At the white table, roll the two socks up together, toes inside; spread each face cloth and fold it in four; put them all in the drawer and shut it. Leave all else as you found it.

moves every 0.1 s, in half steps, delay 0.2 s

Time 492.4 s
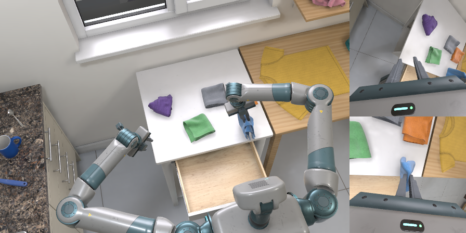C558 R552906491526596506594473521010e617835469 L435896460517591539564460566040e378839362

R499494422498500498500
R499500424
R501508424499500496500
R498514426
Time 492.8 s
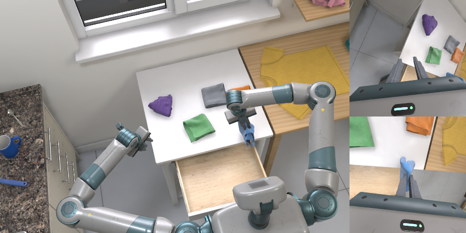C558 R552904479527596506594472521010e618829468 L435896460517591539564460566040e378839362

R498522428501500496500
R497526430
R497526440
R499524451500500498500
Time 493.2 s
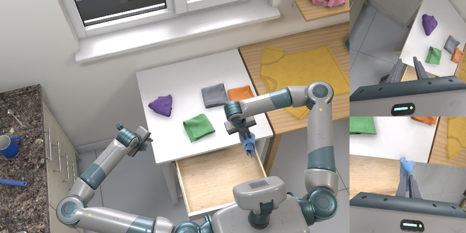C558 R551906467529596507593470521010e616829469 L435896460517591539564460566040e378839363

R500518465
R499514475
hold
hold
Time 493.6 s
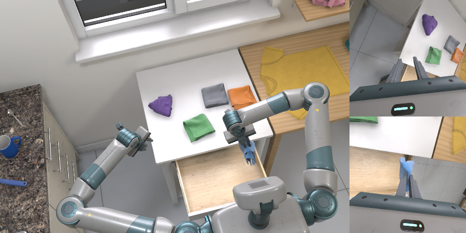C558 R551910460530595507593469520010e613831469 L435896460517591539564460566040e378839363

hold
hold
hold
hold
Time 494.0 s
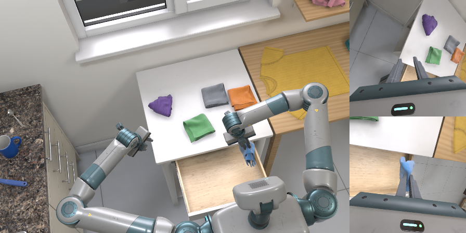C558 R550911459530595507593469520010e612832470 L435896460516591539564460566040e378839363

hold
hold
hold
hold
